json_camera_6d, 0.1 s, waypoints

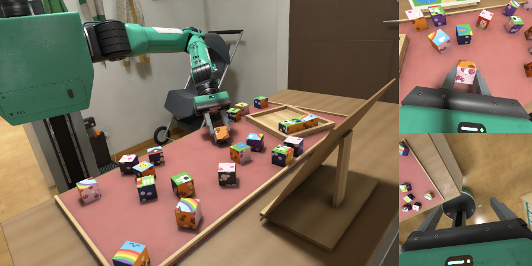R -491 -53 385, 11 91 41, -88 28 -38, 110. L 62 -9 833, 23 90 -38, -97 19 -15, 40. Base. Camera 385, -11 -91 -41
{"right": {"position": [-0.491, -0.053, 0.385], "rotation": [0.459, 0.319, -0.829, -0.882, 0.275, -0.383], "gripper": 0.110}, "left": {"position": [0.062, -0.009, 0.833], "rotation": [0.058, -0.402, -0.914, -0.970, 0.192, -0.146], "gripper": 0.040}, "base": [0.000, 0.000, 0.000]}

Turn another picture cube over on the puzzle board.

{"right": {"position": [-0.492, -0.053, 0.385], "rotation": [0.459, 0.318, -0.830, -0.882, 0.276, -0.382], "gripper": 0.110}, "left": {"position": [0.061, -0.004, 0.849], "rotation": [0.062, -0.387, -0.920, -0.971, 0.189, -0.145], "gripper": 0.038}, "base": [0.000, 0.000, -0.001]}
